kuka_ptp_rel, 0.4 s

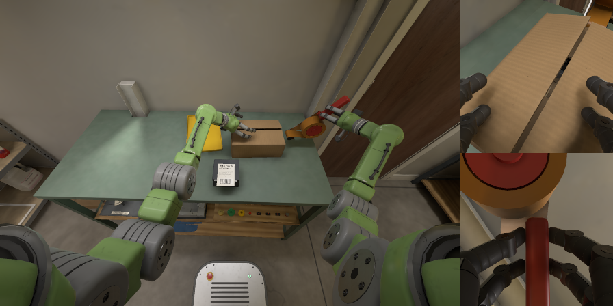R joints 38 35 11 63 84 -81 -93, 728 -452 1088, 89 33 -31, -12 83 55, 16, tips 19 -15 147, 18 17 146, -18 15 146, -18 -17 146. L joints -10 31 40 23 63 -72 50, 737 -79 998, 41 -68 -61, -87 -50 -2, 100, tips 18 58 146, 18 -58 147, -18 -58 146, -18 58 146. Torso joints 747. Base. Head 0 52. Camera 106 -3 1587, 61 0 -79, 0 -100 0

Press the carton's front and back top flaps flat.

R: PTP_REL {A1 0.33, A2 0.30, A3 -1.24, A4 -1.62, A5 1.35, A6 1.13, A7 -1.97}
R: GRIP(0.7)
L: PTP_REL {A1 -0.03, A2 0.44, A3 -0.75, A4 -0.24, A5 0.02, A6 0.50, A7 -0.56}
L: GRIP(99.9)
